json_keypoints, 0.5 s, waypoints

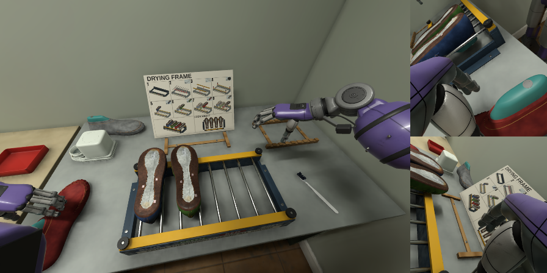R 543 -180 193, 9 25 -97, 33 91 26, 93, tips 15 -7 125, 21 101 125, 4 101 125, -13 101 121. L 235 491 106, -1 0 -100, -24 97 0, 93, tips 15 9 124, 21 -98 127, 4 -102 125, -12 -102 122. Base. Head 6 46. Camera 150 8 556, 69 7 -72, 10 -100 0
{"right": {"points": [532.8, -209.4, 308.6, 524.8, -231.2, 178.0, 562.1, -128.8, 207.5], "thumb": [15.5, -7.1, 124.6], "index": [20.6, 100.6, 125.2], "middle": [3.9, 100.8, 125.1], "ring": [-12.7, 100.8, 121.3]}, "left": {"points": [235.4, 490.9, 226.1, 220.9, 545.9, 106.2, 248.6, 436.0, 106.1], "thumb": [15.1, 8.5, 124.2], "index": [20.6, -97.7, 126.6], "middle": [4.4, -101.9, 125.3], "ring": [-12.3, -102.3, 122.0]}, "base": [0.0, 0.0, 0.000], "head": [0.100, 0.801]}

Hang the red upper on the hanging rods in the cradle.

{"right": {"points": [532.7, -209.3, 308.8, 524.7, -231.2, 178.2, 562.1, -128.5, 207.8], "thumb": [15.5, -7.5, 124.3], "index": [20.6, 101.1, 125.2], "middle": [3.8, 100.8, 125.2], "ring": [-12.7, 101.7, 121.4]}, "left": {"points": [235.9, 490.9, 159.7, 221.6, 546.1, 39.8, 249.4, 435.9, 39.6], "thumb": [15.1, 9.2, 124.2], "index": [20.7, -102.0, 125.1], "middle": [4.4, -102.1, 125.3], "ring": [-12.2, -102.2, 122.0]}, "base": [-0.1, -0.2, 0.000]}
